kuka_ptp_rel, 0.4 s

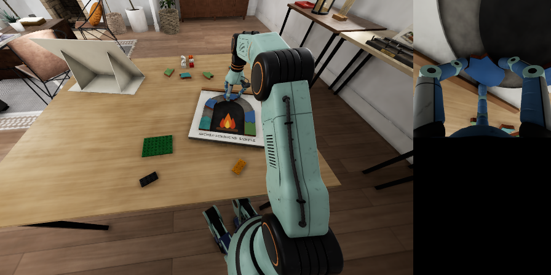R joints 23 36 59 6 73 -89, 581 -227 36, 1 1 -100, 43 90 1, 60, tips 0 -37 146, 34 21 146, -32 20 146. Torso joints 69. Base. Head -26 54. Camera 73 178 522, 52 -26 -81, -44 -90 0

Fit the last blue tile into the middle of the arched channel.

PTP_REL {A1 0.38, A2 -3.09, A3 0.90, A4 -0.53, A5 0.70, A6 -0.57}
GRIP(79.3)
SET_thumb({thumb_x 0.0, thumb_y -12.8, thumb_z 0.0})
SET_index({index_x 10.4, index_y 5.0, index_z 0.0})
SET_middle({middle_x -9.8, middle_y 6.0, middle_z -0.1})
